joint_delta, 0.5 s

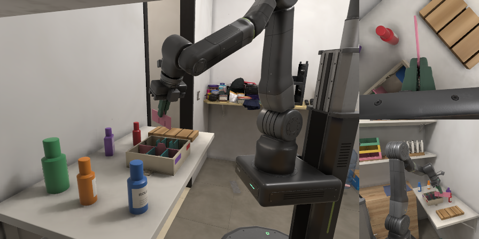R joints -21 18 99 -30 63 97, 497 -3 127, 21 -40 -89, -89 -46 0, 2. Torso joints 371. Camera 517 708 284, -11 -96 -25, -99 11 0

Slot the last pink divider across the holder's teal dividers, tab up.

R409450572482366303498
